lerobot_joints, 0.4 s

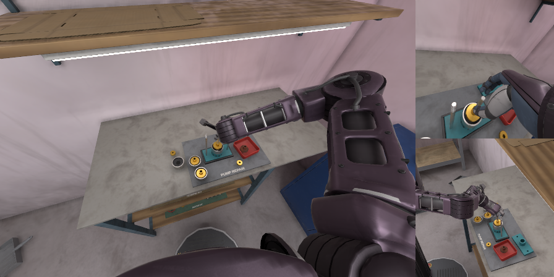R joints 100 36 -124 122 40 -75 145, 502 -105 1063, 21 27 -94, 79 -61 0, 32, tips 13 17 105, 20 59 106, 5 65 106, -8 33 54, -18 33 49. Torso joints 807. Base. Head -7 52. Camera 126 -12 1522, 62 -7 -78, -12 -99 0
{"j1.pos": 100.5, "j2.pos": 36.4, "j3.pos": -123.5, "j4.pos": 121.8, "j5.pos": 39.8, "j6.pos": -74.7, "j7.pos": 145.2, "grip.pos": 40, "thumb_x.pos": 12.6, "thumb_y.pos": 17.5, "thumb_z.pos": 104.7, "index_x.pos": 20.1, "index_y.pos": 59.5, "index_z.pos": 105.6, "middle_x.pos": 5.5, "middle_y.pos": 64.7, "middle_z.pos": 106.5, "ring_x.pos": -8.4, "ring_y.pos": 33.4, "ring_z.pos": 54.4, "little_x.pos": -17.8, "little_y.pos": 32.6, "little_z.pos": 48.8, "t1.pos": 807.1, "forward.pos": 0.0, "left.pos": 0.0, "turn_left.pos": 0.0, "pan.pos": -7.0, "tilt.pos": 51.6}

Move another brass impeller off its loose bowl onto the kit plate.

{"j1.pos": 114.3, "j2.pos": 26.0, "j3.pos": -125.3, "j4.pos": 122.5, "j5.pos": 57.6, "j6.pos": -73.9, "j7.pos": 140.7, "grip.pos": 34, "thumb_x.pos": 12.6, "thumb_y.pos": 19.1, "thumb_z.pos": 104.7, "index_x.pos": 20.2, "index_y.pos": 59.4, "index_z.pos": 105.6, "middle_x.pos": 5.5, "middle_y.pos": 59.2, "middle_z.pos": 105.6, "ring_x.pos": -8.5, "ring_y.pos": 33.5, "ring_z.pos": 54.9, "little_x.pos": -17.5, "little_y.pos": 32.2, "little_z.pos": 49.6, "t1.pos": 806.1, "forward.pos": -0.1, "left.pos": -0.1, "turn_left.pos": 0.0, "pan.pos": -7.0, "tilt.pos": 51.6}
